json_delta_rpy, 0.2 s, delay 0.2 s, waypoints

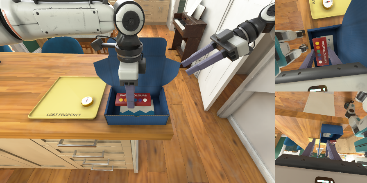R 537 -197 176, -1 76 -64, -100 1 3, 50. L 434 23 108, -1 1 -100, 100 0 -1, 55. Base. Head 0 45. Camera 152 0 427, 71 0 -71, 0 -100 0

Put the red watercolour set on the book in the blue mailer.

{"right": {"position": {"x": 0.0, "y": -0.2, "z": -0.1}, "rotation": {"roll": 0.0, "pitch": -0.1, "yaw": 0.1}}, "left": {"position": {"x": 0.4, "y": -19.0, "z": -0.6}, "rotation": {"roll": -0.3, "pitch": -0.4, "yaw": 0.0}, "grip": 0.35}, "head": {"pan": -0.5, "tilt": -0.2}}
